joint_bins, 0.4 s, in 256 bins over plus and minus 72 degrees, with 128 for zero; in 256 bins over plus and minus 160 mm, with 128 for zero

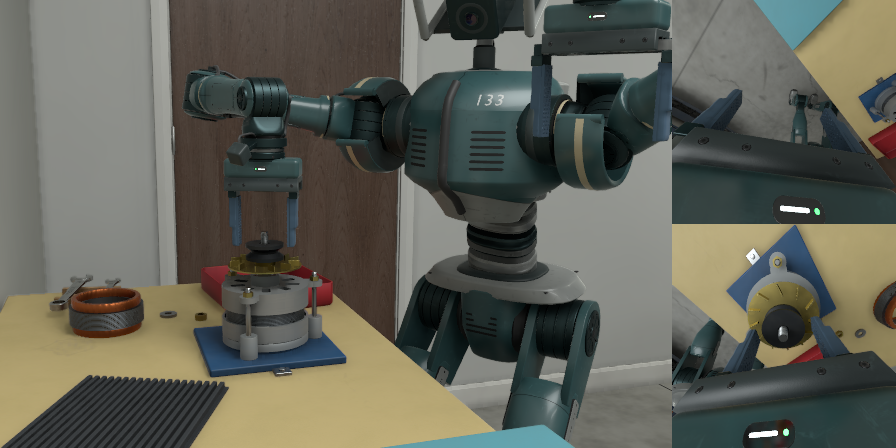R joints 103 43 -97 111 -80 88 34, 420 -154 175, 0 0 -100, 55 -84 0, 72. L joints 141 52 -122 84 -62 103 -154, 455 352 356, 0 0 -100, 0 -100 0, 110. Torso joints 360. Base. Camera 1206 612 381, -77 -61 -17, -62 78 1

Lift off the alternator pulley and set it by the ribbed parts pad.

125 128 127 129 125 125 128 168 128 128 128 128 128 128 128 255 128 128 128 128
